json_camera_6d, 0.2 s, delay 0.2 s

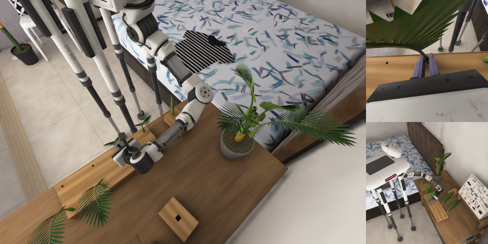R -286 108 749, -65 -14 75, 63 -65 42, 11. Base. Camera 754, 2 -52 -85
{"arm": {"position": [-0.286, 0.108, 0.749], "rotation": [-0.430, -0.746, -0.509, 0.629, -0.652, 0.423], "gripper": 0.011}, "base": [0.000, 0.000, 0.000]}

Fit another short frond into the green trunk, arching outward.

{"arm": {"position": [-0.286, 0.098, 0.734], "rotation": [-0.430, -0.746, -0.509, 0.629, -0.652, 0.424], "gripper": 0.000}, "base": [0.000, 0.000, 0.000]}
